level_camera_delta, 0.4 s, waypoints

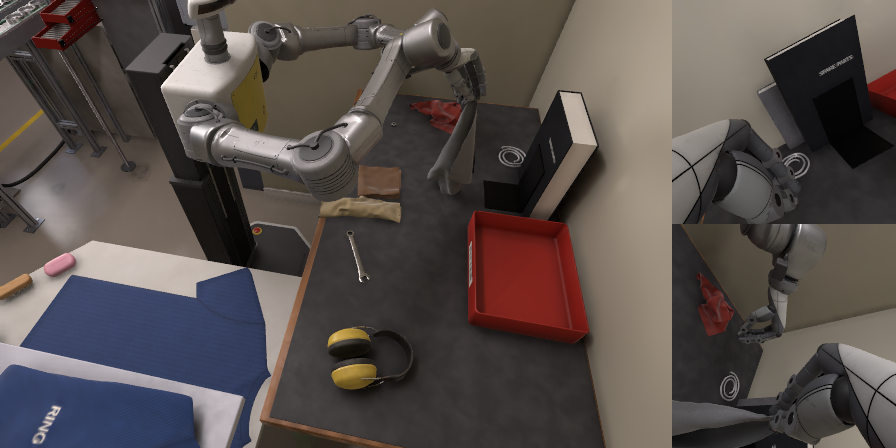R 332 555 845, 56 80 -19, 42 -7 91, 0, tips 18 46 135, 23 58 137, 7 54 136, -11 51 131. L 381 697 1039, 7 98 -19, -97 10 20, 0, tips 18 -46 134, 26 -56 136, 7 -55 135, -11 -56 132. Base. Camera 1820, -1 78 62, 100 1 0

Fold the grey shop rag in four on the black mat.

R494485503499502497500t503524490i498483493m499492496r500501500 L500500500t501497499i500502499m500500500r500500500 B500500500
